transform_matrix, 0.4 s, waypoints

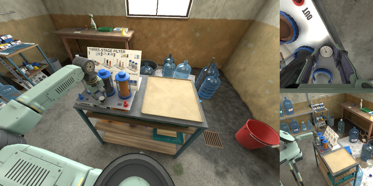R 706 182 78, 10 -3 -99, -67 74 -9, 41. Camera 237 -10 556, 70 -9 -70, -12 -99 0
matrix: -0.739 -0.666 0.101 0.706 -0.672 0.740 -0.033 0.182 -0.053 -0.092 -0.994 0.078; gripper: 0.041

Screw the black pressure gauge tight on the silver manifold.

matrix: -0.989 0.108 0.104 0.706 0.105 0.994 -0.030 0.182 -0.106 -0.019 -0.994 0.078; gripper: 0.037
